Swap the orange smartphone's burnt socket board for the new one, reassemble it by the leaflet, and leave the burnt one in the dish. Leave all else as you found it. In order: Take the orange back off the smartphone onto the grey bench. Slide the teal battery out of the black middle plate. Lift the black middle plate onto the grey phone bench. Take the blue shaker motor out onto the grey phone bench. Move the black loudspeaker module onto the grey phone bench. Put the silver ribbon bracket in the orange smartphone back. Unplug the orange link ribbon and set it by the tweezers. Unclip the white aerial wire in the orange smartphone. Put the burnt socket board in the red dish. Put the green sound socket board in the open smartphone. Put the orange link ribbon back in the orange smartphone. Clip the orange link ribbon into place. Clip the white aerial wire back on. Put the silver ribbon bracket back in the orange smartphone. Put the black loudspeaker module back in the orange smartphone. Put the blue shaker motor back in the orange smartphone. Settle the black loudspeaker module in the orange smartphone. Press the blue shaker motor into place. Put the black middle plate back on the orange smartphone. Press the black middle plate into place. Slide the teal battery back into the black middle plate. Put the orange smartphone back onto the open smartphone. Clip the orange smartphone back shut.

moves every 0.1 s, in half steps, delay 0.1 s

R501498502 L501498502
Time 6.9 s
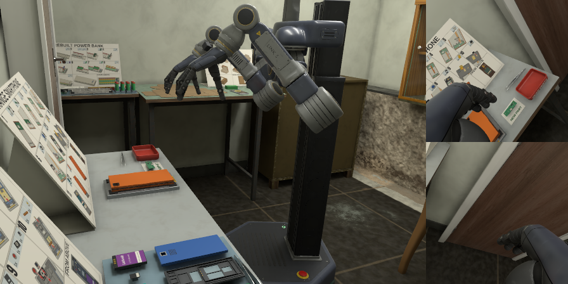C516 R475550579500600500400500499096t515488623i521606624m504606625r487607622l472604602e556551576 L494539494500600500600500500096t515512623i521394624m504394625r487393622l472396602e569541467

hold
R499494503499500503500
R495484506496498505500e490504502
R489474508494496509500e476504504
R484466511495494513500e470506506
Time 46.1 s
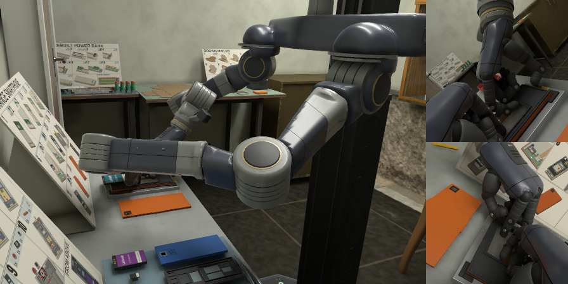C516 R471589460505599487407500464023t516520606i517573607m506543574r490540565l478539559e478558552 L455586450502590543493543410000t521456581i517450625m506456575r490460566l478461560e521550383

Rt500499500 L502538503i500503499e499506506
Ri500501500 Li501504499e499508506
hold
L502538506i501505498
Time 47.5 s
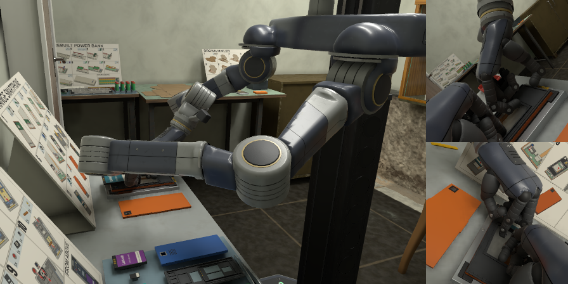C516 R470589460505599487407500464019t517523606i517569607m506543573r490540564l479539558e478558552 L455586451503590544493544411000t521456581i517451625m506456575r490460566l478461560e520550383

Rm500500497l500501498
Ri501495499r500501498
R498500501m500500498l500501499
R498498501
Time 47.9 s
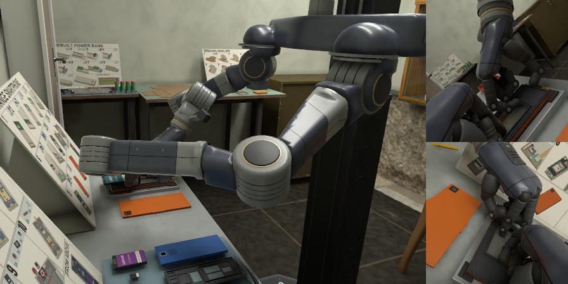C516 R470589460505599487407500464018t517523607i517569607m506543569r490541561l479540556e478558552 L455586451503590544493544411000t521456581i517451625m506456575r490460566l478461560e520550383

hold
R500496500
hold
R500494500
hold
R498492501t500505498i501493498m500501499r499500498l500500499 Li501504498
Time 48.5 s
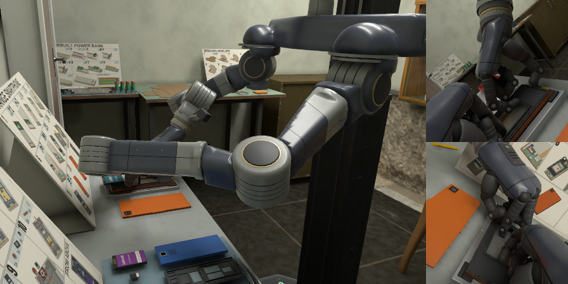C516 R471588460505599487407500464018t517523607i517569608m506543568r490541561l479540555e477558552 L455586451503590544493544411000t521456581i517451625m506456575r490460566l478461560e520550383

hold
R497492499
R497490499
Ri501492496l500500499
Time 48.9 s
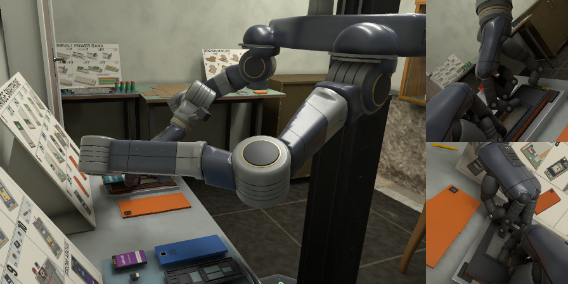C516 R471588460505599487407500464019t517523607i517569610m506544567r490541560l478540554e477558551 L455586451503590544493544411000t521456581i517452625m506456575r490460566l478461560e520550383

R501496502t500506498i501492496m500500499r500501499
Li500502499
R500502500t501507497i502490495m500500497r500501498l501501498
hold
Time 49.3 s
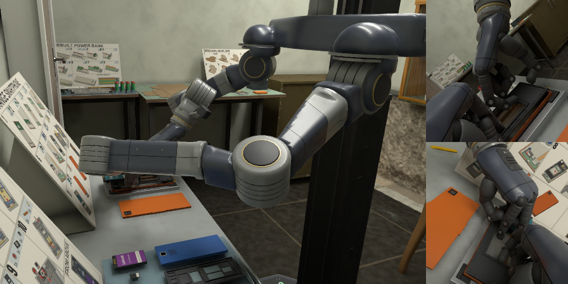C516 R471587460505599487407500464019t517523607i517569609m506544567r490542559l478540554e477557551 L455586451503590544493544411000t521456581i517452624m506456575r490460566l478461560e520550383

Rt501508497m500500497r500501498 Li500501499
Li500501499
R497502499 Li500500499
Li500500499
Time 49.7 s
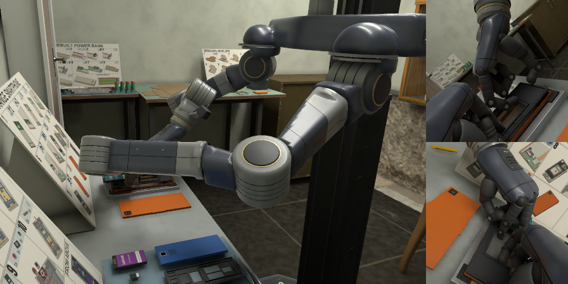C516 R470587460505599487407500464019t517523607i517569609m506545563r490543557l479541552e477557551 L455586451503590544493544411000t521456581i517452625m506456575r490460566l478461560e520550383

Rr500501499l500501499 Li500499500
hold
Li499499500
Li499499500
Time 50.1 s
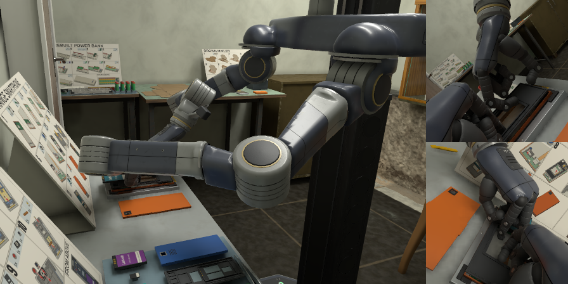C516 R470587460505599487407500464019t517523607i517569609m506544563r490543556l478542551e477558551 L455586450503590544493544411000t521456581i517451625m506456575r490460566l478461560e520550383

L502534503i499499500
R498500501499500503500 L502530503i499498500
R498500501498500504500 L502524503
R500500500 L502518503
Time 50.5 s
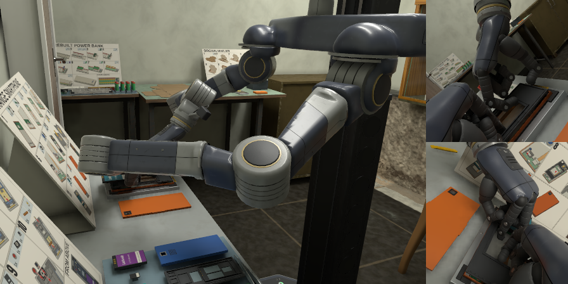C516 R470587460504599487407499464019t517523607i517569609m506544563r490543556l478542551e477558551 L455586450503590544493544410000t521456581i517451625m506456575r490460566l478461560e521550383

L502514503i499498500
L502508503i499497500
L502502503
L503498501i499496501
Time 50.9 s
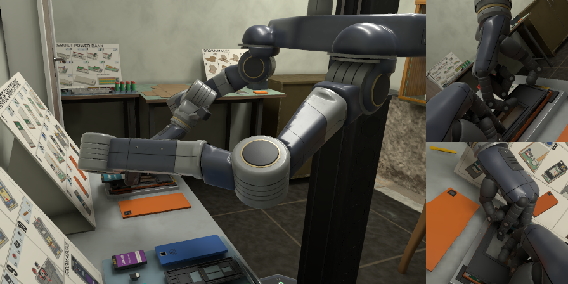C516 R470587460504599486407498464019t517523607i517569609m506544563r490543556l478542551e477558551 L455586451503591542493542410000t521456581i517452625m506456575r490460566l478461560e521550382

L503490501i499495501
L503480498
L507470493i499497501
L513460484500498500500i500501500e508482480
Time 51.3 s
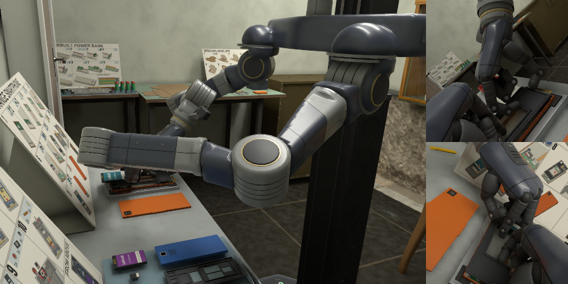C516 R470587460504599486407498464019t517523607i517569609m506544563r490543556l478542551e477558551 L455583450503591542493542409000t521456581i517451625m506456575r490460566l478461560e521549382

L526458470500494500500e525482463
L540464453499486498500
R503498501 L554472438499480498500
R503494501 L561476431497476499500
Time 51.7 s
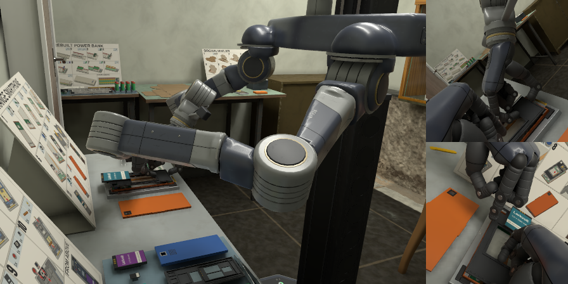C516 R470587460504599486407498464019t517523607i517569609m506544563r490543556l478542551e477558551 L462575442500591541501541409000t521456581i517452625m506456575r490460566l478461560e528546373

R503492501 L564478427497476499500e597506447
R500490500 L564480427497478499500e597500454
R500492500 L565480428499478498500e600502465
L565480428499478498500e599502475
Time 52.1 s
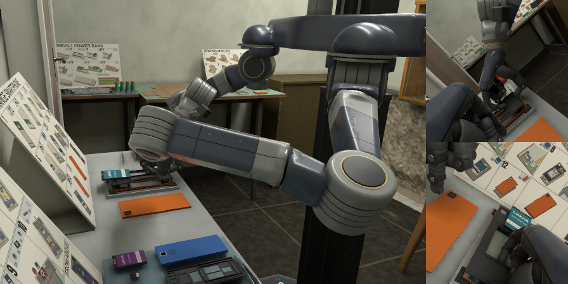C516 R470585460504599486407498464019t517523607i517569609m506544563r490543556l478542551e477557551 L475570426493592539517539410000t521456581i517452625m506456575r490460566l478461560e549548361

L564480427496478498500e597498482
L564480427496476498500e595498490
L564480427499476498500e595498497
L565480428499478498500e591496505
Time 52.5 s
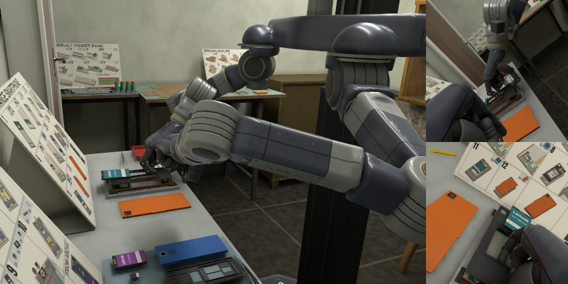C516 R470585460504599486407498464019t517523607i517569609m506544563r490543556l478542551e477557551 L489566409486593535534538414000t521456581i517452625m506456575r490460566l478461560e572548357

L565480428496478498500e587494510
L562480428496478498500e582492513
L562480428497478499500e576492518
L562478428497478499500e571492521
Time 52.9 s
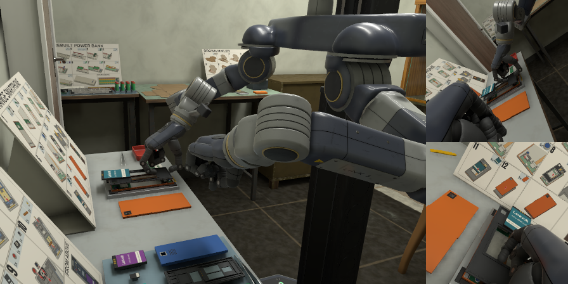C516 R470585460504599486407498464019t517523607i517569609m506544563r490543556l478542551e477557551 L503561392481593531549536421000t521456581i517452625m506456575r490460566l478461560e592547359

L559480435499480498500e562492523
L550484446498482497500e547492519
L533490463497488499500e528494512
L514496485
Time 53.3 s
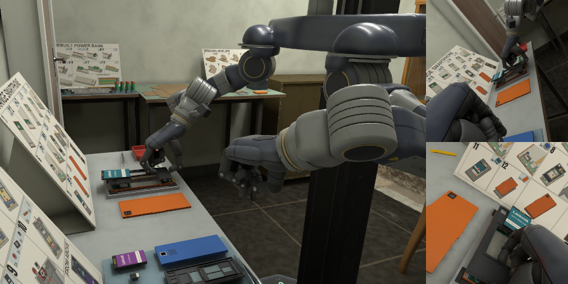C516 R470585460504599486407498464019t517523607i517569609m506544563r490543556l478542551e477557551 L514557378478594526561534428000t521456581i517452625m506456575r490460566l478461560e606546364

hold
L499498503499500498500
hold
hold
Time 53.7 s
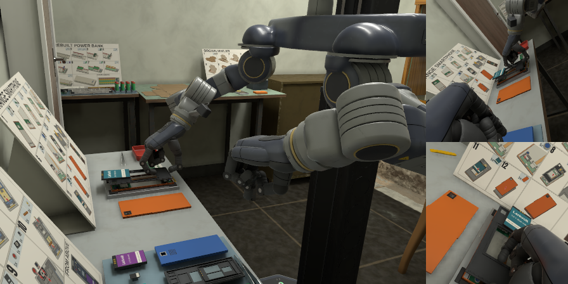C516 R470585460504599486407498464019t517523607i517569609m506544563r490543556l478542551e477557551 L515557377478594525562534429000t521456581i517452625m506456575r490460566l478461560e608545365

hold
hold
R502498503 L501500504
hold
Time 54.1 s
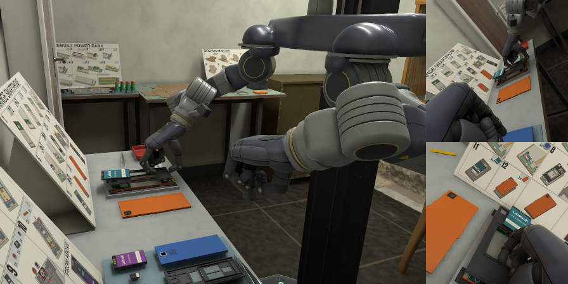C516 R470585460504599486407498464019t517523607i517569609m506544563r490543556l478542551e477557551 L515557377478594525562534429000t521456581i517452625m506456575r490460566l478461560e608545365

R502498503 L501500504
hold
hold
R504498492497500499500
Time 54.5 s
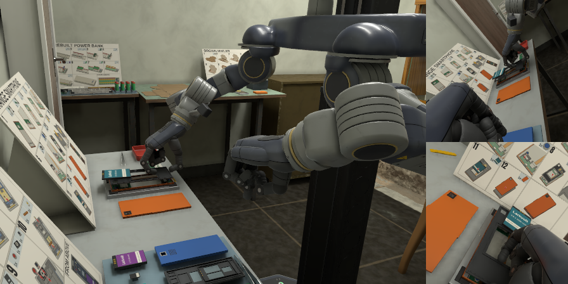C516 R470585460504599486407498464019t517523607i517569609m506544563r490543556l478542551e477557551 L515557378478594525561534429000t521456581i517452625m506456575r490460566l478461560e608545365

R508496480496500501500
R515496465
R520498452e479496442
R524500437e476494424
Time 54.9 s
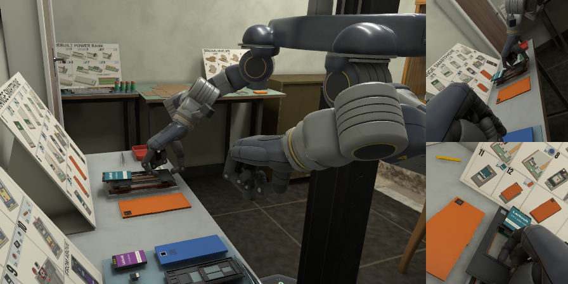C516 R472585454504599484407498464019t517523607i517569609m506544563r490543556l478542551e475558546 L515557378478594525561534429000t521456581i517452625m506456575r490460566l478461560e608545365

R527498427e480496412
R531498422498498501500e488496409
R531498422e494494411
R531498425e500492412
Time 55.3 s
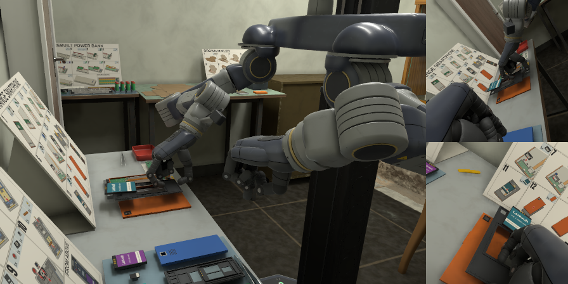C516 R478585437504599485407497463019t517523607i517569609m506544563r490543556l478542551e471557527 L515557378478594525562534429000t521456581i517452625m506456575r490460566l478461560e608545365

R531498425e504490414
R531500422e509488418
R529502426e514488425
R524514444
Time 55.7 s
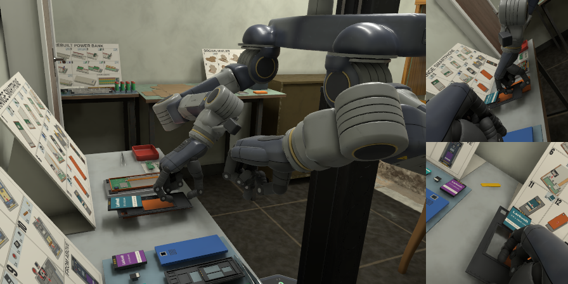C516 R485585420504599485407498463019t517523607i517569609m506544563r490543556l478542551e472554508 L515557378478594525561534429000t521456581i517452625m506456575r490460566l478461560e608545365

R517526461
R509528482
R502522496498498501500
R501516502
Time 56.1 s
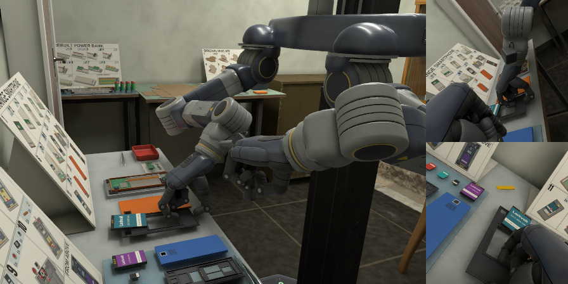C516 R488590412503599484407497463019t517523607i517569609m506544563r490543556l478542551e475555499 L515557378478594525561534429000t521456581i517452625m506456575r490460566l478461560e608545365

R499510503
R501504502
hold
hold
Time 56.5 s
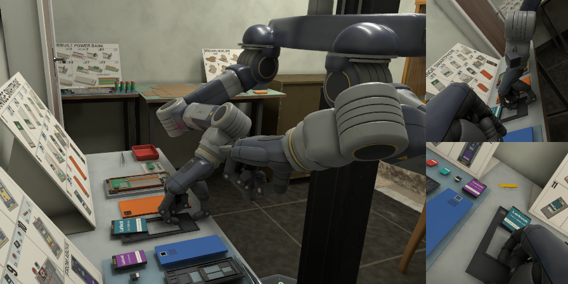C516 R488592412503599484408497462018t517523607i517569609m506544563r490543556l478542551e476556500 L515557378478594525561534429000t521456581i517452625m506456575r490460566l478461560e608545365

hold
R501500504499500498500t500507498i501491496
Rt499500502i500499500m500499504r500500503l501498503
R501500502500500500500t498492504i499509502m500498508r500496506l501497505
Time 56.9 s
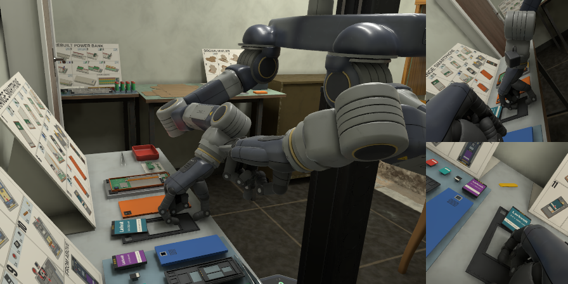C516 R488592412504599484407498462018t517523607i517569609m506544563r490543556l478542551e476556500 L515557378478594525561534429000t521456581i517452625m506456575r490460566l478461560e608545365

Rt498489505i499512503m500500507r500496507l501497507
Rt498488504i498514503m500500506r500498506
R502502503t498488503i498510502m500501504r500500504l500500504
Rt498489502i499507500r500500502l500500502
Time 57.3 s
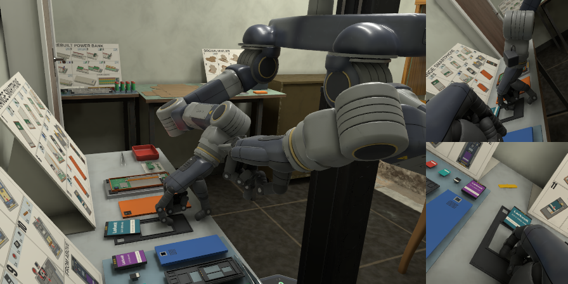C516 R488592412504599484407498462030t516517610i515581612m506543572r490540564l479539558e476556500 L515557378478594525561534429000t521456581i517452625m506456575r490460566l478461560e608545365

Rm500500502r500500502
Rt498492502
R506506505t499493502i500499500
R509506506
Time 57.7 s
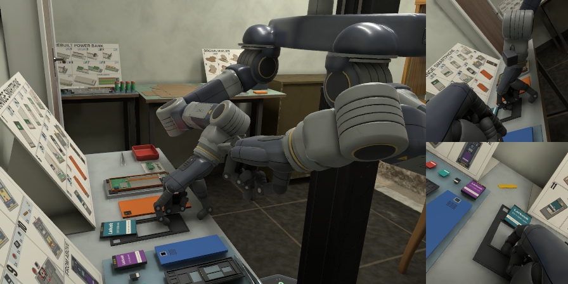C516 R488591412504599484407498462038t515512610i515586612m506543574r490540566l479539559e476556500 L515557378478594525561534429000t521456581i517452625m506456575r490460566l478461560e608545365

R509506506i500497500
R508506504i500497500
R508504504i500497500
R509502503t499496502
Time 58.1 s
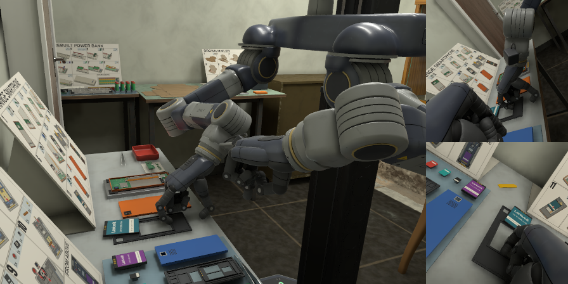C516 R488591413504599484407498462038t515510611i515583612m506543574r490540566l479539559e476556500 L515557378478594525561534429000t521456581i517452625m506456575r490460566l478461560e608545365

R508500504i500498500
R505496504t500498501
R505492504
R504484502t501500500
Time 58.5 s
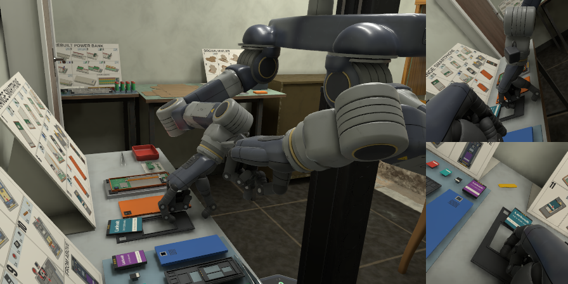C516 R489590413504599484407498462039t514508613i515581612m506543574r490540566l479539559e476556500 L515557378478594525561534429000t521456581i517452625m506456575r490460566l478461560e608545365

R501476502t501503499e494484492
R501478502t501504499
hold
Ri501500499
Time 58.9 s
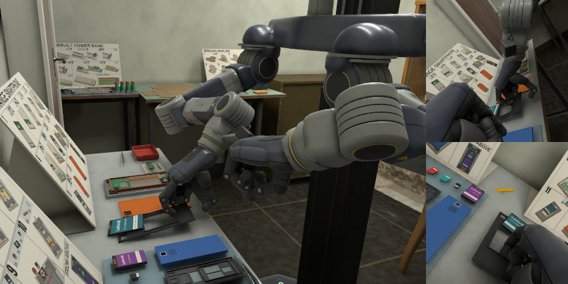C516 R490587413504599484407498462036t515511612i515581612m506543574r490540566l479539559e475554499 L515557378478594525561534429000t521456581i517452625m506456575r490460566l478461560e608545365

hold
hold
hold
hold
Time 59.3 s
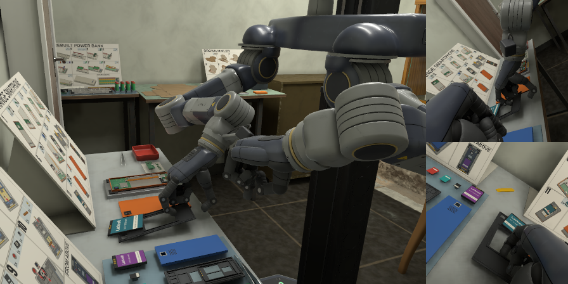C516 R490587413504599484407498462035t515512612i516581611m506543574r490540566l479539559e475554498 L515557378478594525561534429000t521456581i517452625m506456575r490460566l478461560e608545365

Ri500500501
hold
hold
Ri499500500
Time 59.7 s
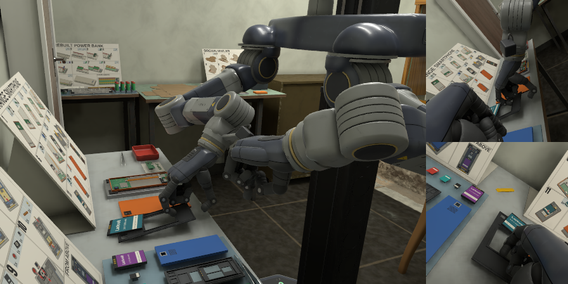C516 R490587413504599484407498462035t515512612i516581612m506543574r490540566l479539559e475554498 L515557378478594525561534429000t521456581i517452625m506456575r490460566l478461560e608545365

hold
hold
hold
R502506503
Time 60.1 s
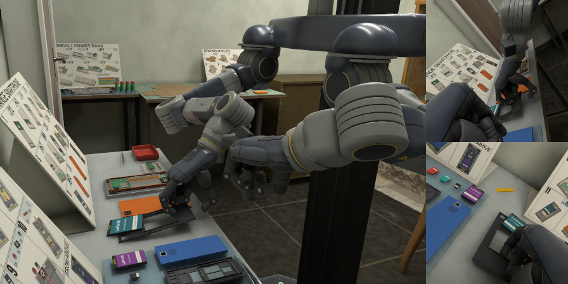C516 R490587413504599484407498462035t515512612i515581612m506543574r490540566l479539559e475554498 L515557378478594525561534429000t521456581i517452625m506456575r490460566l478461560e608545365

R505512504
R505516504
R504516502
R502514503
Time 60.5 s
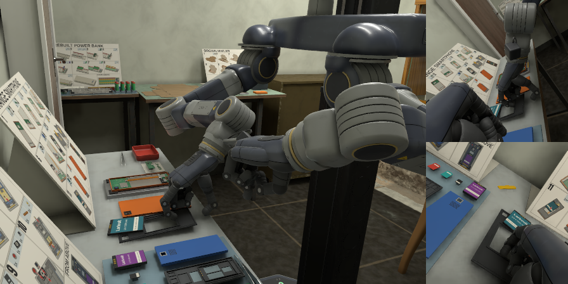C516 R490590413504599484407498462036t515512612i515581612m506543574r490540566l479539559e476555499 L515557378478594525561534429000t521456581i517452625m506456575r490460566l478461560e608545365

R502508503
R502504503
hold
Rt499500500
hold
Rt499497504i500505506
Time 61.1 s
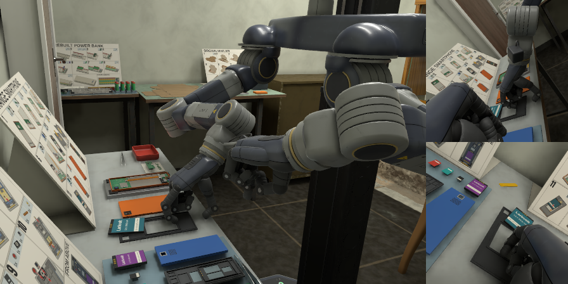C516 R491591413504599484407498462035t516512611i515581612m506543574r490540566l479539559e476556500 L515557378478594525561534429000t521456581i517452625m506456575r490460566l478461560e608545365

R501498502t499491512i501511514
R502496503t494492513i502510513
R505500504t495494510i502504509
R508508504t499496504i501498502
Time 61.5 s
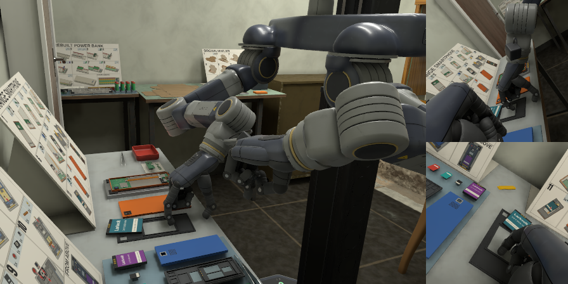C516 R490589413504599483407497462040t515512621i515591625m506543574r490540566l479539559e476555499 L515557378478594525561534429000t521456581i517452625m506456575r490460566l478461560e608545365

R508508504t502495500i499498499
R509506506t504492499
R508502504t506489499
R505498504t503490499
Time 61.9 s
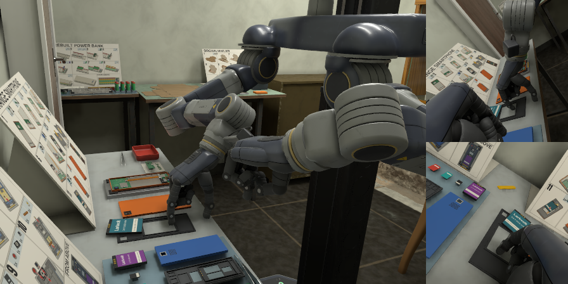C516 R491588413505599484407499462040t516511624i516589626m506543574r490540566l479539559e476555499 L515558378478594525562534429000t521456581i517452625m506456575r490460566l478461560e608545365

R501498502t501493499
R498496501t497498500
Rt497501501
Rt497502501
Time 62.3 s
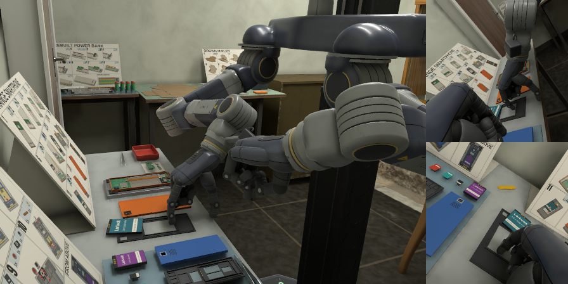C516 R491588413504599484407498462051t518501623i515590626m506543574r490540566l479539559e476555499 L515557378478594525561534429000t521456581i517452625m506456575r490460566l478461560e608545365

hold
hold
R499484503t500504497i500493490e495486496
R499468506500498500500t501510490i501489483
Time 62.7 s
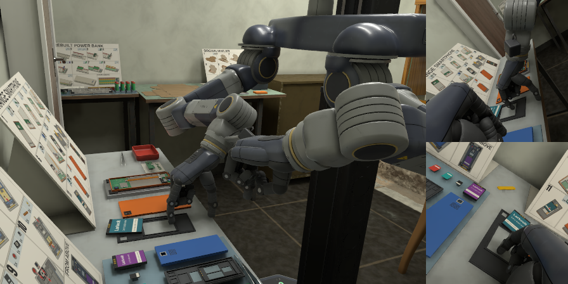C516 R491588413504599484407498462049t515503624i515590625m506543574r490540566l479539559e476555499 L515557378478594525561534429000t521456581i517452625m506456575r490460566l478461560e608545365

R494462519500486500500t501512483i501489483
R488464532500470500500i501491490 L501498504
R479474546498452501500t500509491i501490497 L492500513500502500500
R475490559499438503500t500510497i501488500e473498616 L482504523501506502500
